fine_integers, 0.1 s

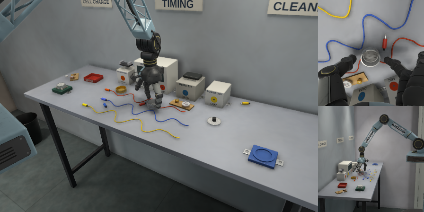R 752 70 42, 0 0 -100, 35 94 0, 79, tips 0 -54 176, 30 125 157, 0 48 178, -30 125 157. Camera 83 -614 578, 62 59 -52, 67 -74 -5
75216,7037,4153,5546,30907,65,7941,0,-5438,17600,3034,12489,15660,0,4832,17779,-3034,12488,15661

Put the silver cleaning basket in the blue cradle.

75220,7042,3623,5537,30892,70,7073,0,-4940,17600,3034,12496,15652,0,4331,17779,-3034,12495,15652
